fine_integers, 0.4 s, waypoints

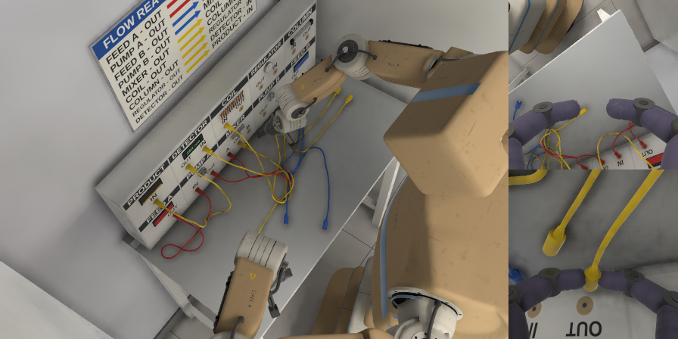R 525 -355 24, 42 -33 -85, 62 78 0, 8, tips 0 -14 129, 0 11 129. L 334 180 231, 9 -11 -99, 77 64 0, 22, tips 0 20 130, 0 -19 131. Base. Camera 134 492 1390, 25 -44 -86, -93 -35 -9
52490,-35497,2408,8581,24569,-2412,845,0,-1395,12889,0,1110,12868,33411,18047,23128,12737,27279,-873,2195,0,1955,12966,0,-1900,13081,0,0,0

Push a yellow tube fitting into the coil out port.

51089,-33139,10735,6129,25171,-1672,0,0,109,11888,0,-889,11464,33394,18078,23127,12735,27277,-867,2134,0,2017,12986,0,-1877,13069,27,-2,1
